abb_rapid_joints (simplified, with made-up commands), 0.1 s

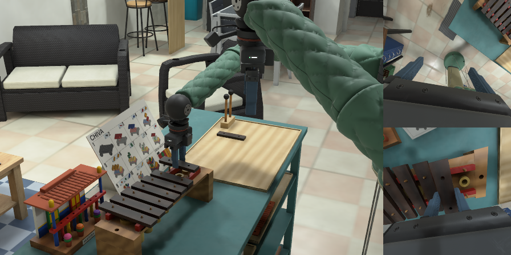R joints 92 44 -105 100 88 -76 83, 797 -204 194, 0 -1 -100, -44 -90 0, 35. L joints 119 62 -85 117 -63 110 -119, 590 320 635, 0 0 -100, 0 -100 0, 110. Torso joints 791. Base. Camera 644 1304 1003, 7 -91 -41, -100 -7 0
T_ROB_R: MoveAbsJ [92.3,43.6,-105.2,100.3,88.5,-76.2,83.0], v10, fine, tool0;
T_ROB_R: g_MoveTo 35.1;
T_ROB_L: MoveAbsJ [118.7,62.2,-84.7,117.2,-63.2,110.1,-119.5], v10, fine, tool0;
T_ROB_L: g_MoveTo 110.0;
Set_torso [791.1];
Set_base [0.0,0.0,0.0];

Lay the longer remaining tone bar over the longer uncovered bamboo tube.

T_ROB_R: MoveAbsJ [92.1,43.5,-105.2,100.2,88.3,-76.1,83.6], v40, fine, tool0;
T_ROB_R: g_MoveTo 25.4;
